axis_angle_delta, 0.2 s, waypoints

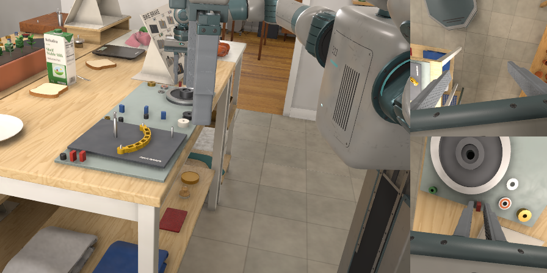R 433 -716 40, 0 0 -100, 99 -11 0, 23. L 459 241 353, 0 0 -100, 0 100 0, 128. Base. Camera 514 784 565, -12 -88 -45, -99 9 7

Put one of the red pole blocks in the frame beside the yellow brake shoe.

right position: 0.0 0.0 -0.6; rotation: -0.21 -0.88 0.44 0.3
left position: 0.0 0.1 0.0; rotation: -0.72 -0.69 0.02 0.1
base: 0.0 0.0 0.0
